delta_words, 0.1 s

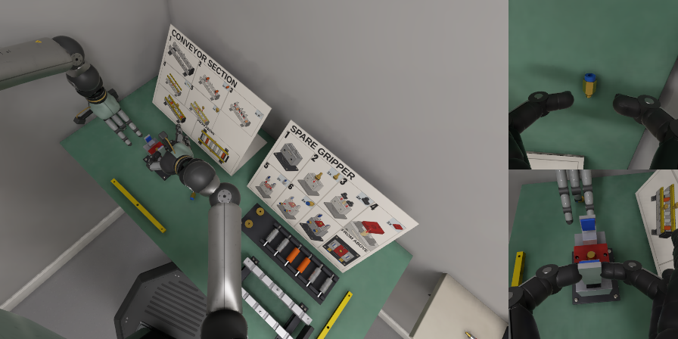R -200 747 353, -58 59 57, 70 -2 72, 14, tips 0 -19 128, 23 82 144, 0 13 130, -23 82 144. L -397 853 498, 0 100 -1, -76 0 64, 36, tips 0 28 129, 23 -102 129, 0 -26 131, -23 -102 130. Base. Camera 888, 10 92 37, 99 -11 0

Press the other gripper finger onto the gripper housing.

R left 1 down 7 close 14t500505498i500500500m500489494r500500500 L right 0 tipaway 0 close 1t500500500i500501501m500500500r500501500 B500500500
